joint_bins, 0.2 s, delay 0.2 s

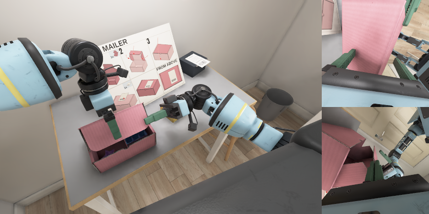R joints 49 36 -35 91 -47 70 -42, 449 -98 959, -15 99 1, -73 -12 68, 2. L joints 111 12 -94 80 -76 89 -13, 475 11 967, -23 -4 -97, -96 -17 23, 110. Torso joints 452. Base. Camera 159 -29 1364, 61 -24 -76, -36 -93 0

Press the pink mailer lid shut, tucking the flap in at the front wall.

128 129 128 130 128 127 129 0 125 126 128 120 129 130 117 232 128 128 128 128
